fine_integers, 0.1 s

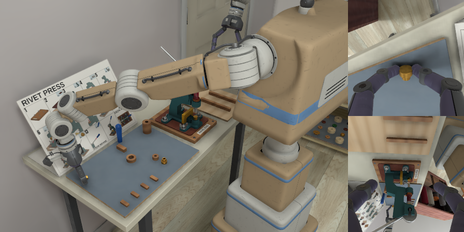R 416 -161 262, -8 45 -89, -99 -17 0, 89, tips 0 -53 146, 0 53 146. L 403 574 26, -4 -15 -99, 98 -22 0, 16, tips 0 16 145, 0 -16 146. Base. Camera -429 935 853, 60 -57 -56, -69 -72 0
41599,-16132,26166,-21347,18043,5117,8949,0,-5345,14583,0,5265,14645,40279,57353,2578,23732,19011,-1872,1598,0,1615,14536,0,-1642,14599,0,0,0

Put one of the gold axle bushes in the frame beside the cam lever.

41600,-16131,26164,-21340,18038,5123,8984,0,-5342,14585,0,5296,14643,40243,57126,3419,23732,19019,-1882,128,0,490,14106,0,2,14012,24,4,-1
